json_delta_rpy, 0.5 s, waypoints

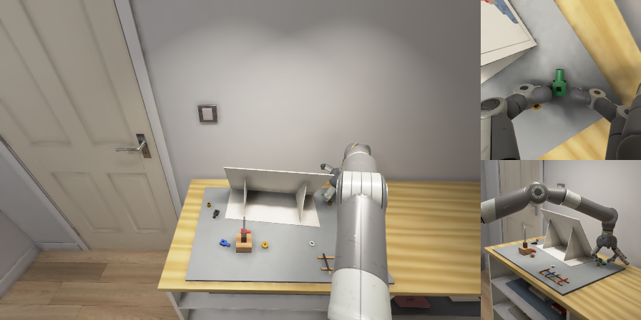R 803 -157 832, 11 14 -98, 84 -54 2, 25, tips 0 -25 158, 30 122 159, 0 23 160, -30 122 159. Base. Camera 27 170 1574, 80 13 -59, 16 -99 0

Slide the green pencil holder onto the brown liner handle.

{"arm": {"position": {"x": 0.2, "y": 0.0, "z": -5.6}, "rotation": {"roll": 0.0, "pitch": -0.1, "yaw": 0.0}, "grip": 0.13, "thumb": {"thumb_x": 0.0, "thumb_y": 4.0, "thumb_z": 0.0}, "index": {"index_x": 0.0, "index_y": 2.0, "index_z": -2.0}, "middle": {"middle_x": 0.0, "middle_y": -4.0, "middle_z": 0.0}, "ring": {"ring_x": 0.0, "ring_y": 3.0, "ring_z": -2.0}}}
